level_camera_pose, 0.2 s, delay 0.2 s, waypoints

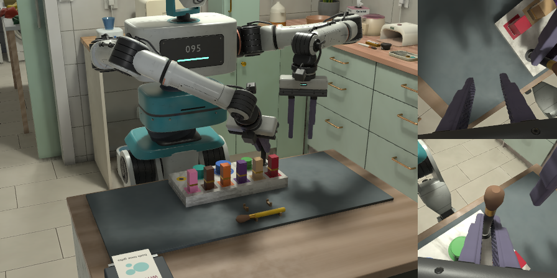R 149 603 1415, 28 71 64, 92 0 -40, 13. L 255 566 1422, 0 100 0, -99 0 14, 43. Base. Camera 698, 0 38 93, 100 1 0
R537651604528571564592500460013 L564642605500600500401500514043 B500500500

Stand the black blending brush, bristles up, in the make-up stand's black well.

R537654604528571565592500461004 L564642605500600499401500514043
